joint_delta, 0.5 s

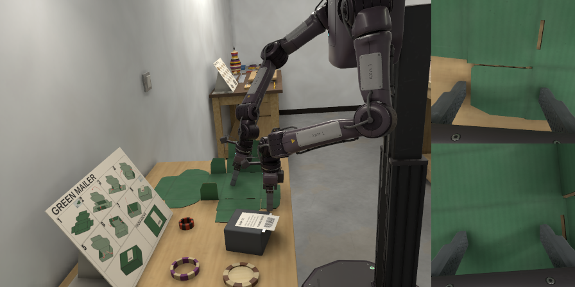R joints 60 8 -117 59 -35 -28 139, 510 -42 17, 35 0 -94, 1 -100 0, 87. L joints -5 20 -24 88 -39 -64 65, 361 146 16, 7 -5 -100, 1 -100 5, 88. Torso joints 930. Base. Camera 300 1274 639, 19 -92 -33, -98 -16 -11

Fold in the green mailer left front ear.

R483489495467511515489501 L511490487487512496498500 T498 B500500500
